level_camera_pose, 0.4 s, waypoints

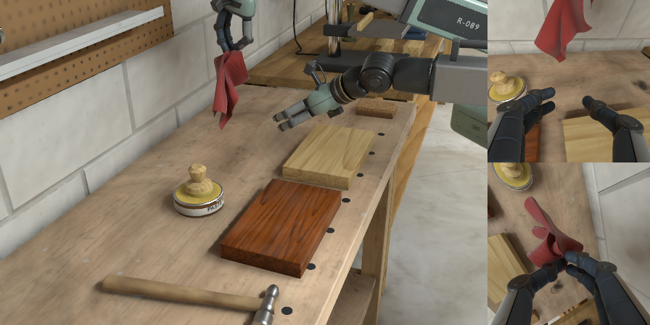R -49 327 1196, -25 95 21, -72 -32 61, 0, tips 0 -13 145, 12 2 145, -12 2 146. L 76 457 1066, -67 55 50, 59 -1 80, 40, tips 0 29 145, 12 -28 146, -12 -28 146. Camera 615, -2 47 88, 100 5 0
R488582549475595521428468561000t500500500i500500500m500500500 L519614517433555550559499580040t500500500i500500500m500500500

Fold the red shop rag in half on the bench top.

Rt500511495i500492496m500490495 L519616520433553552562500579040t500501500
